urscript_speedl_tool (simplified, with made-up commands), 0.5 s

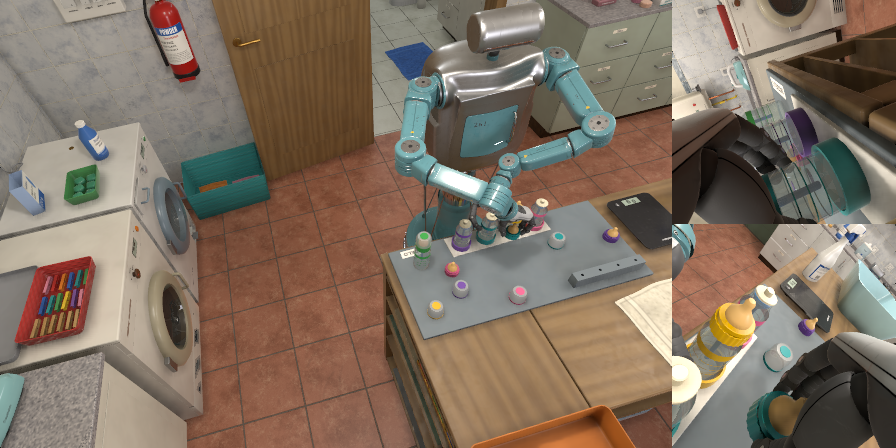R 451 1060 817, 0 100 0, 98 0 22, 39, tips 15 19 124, 21 74 125, 4 73 125. L 407 1128 897, 6 47 -88, 100 0 7, 45, tips 15 -17 124, 21 -76 125, 4 -77 125. Base. Camera 2063, -7 76 64, 100 9 0

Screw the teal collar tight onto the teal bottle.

right: speedl(in_tool([0.102, -0.030, -0.059, 0.01, 0.00, -0.71]), a=5)
right: rq_move(190)
right: set_thumb([0.000, 0.000, 0.000])
right: set_index([0.000, 0.000, 0.000])
right: set_middle([0.000, 0.000, 0.000])
left: speedl(in_tool([0.000, 0.000, 0.000, 0.00, 0.00, 0.00]), a=5)
left: rq_move(175)
left: set_thumb([0.000, 0.000, 0.000])
left: set_index([0.000, 0.000, 0.000])
left: set_middle([0.000, 0.000, 0.000])
set_base([0.000, 0.000, 0.000])
